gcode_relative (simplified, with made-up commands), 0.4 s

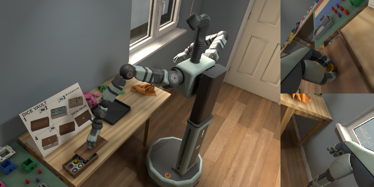R 438 -406 118, 0 2 -100, 73 68 2, 81, tips 13 -10 103, 18 89 104, 3 90 105, -11 90 102. L 156 751 87, 0 1 -100, 47 -88 0, 15, tips 13 -26 104, 20 -54 105, 5 -52 104, -9 -36 47. Base. Camera -636 1194 1194, 55 -56 -62, -67 -74 8

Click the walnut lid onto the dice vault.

T2 G91 G1 X-2.0 Y9.7 Z0.1 A0.2 B-0.1 C0.0 S0.6
T2 M100 (thumb) 0.5 -4.8 -1.5
T2 M100 (index) 0.0 2.3 -0.3
T2 M100 (middle) 0.0 2.7 -0.6
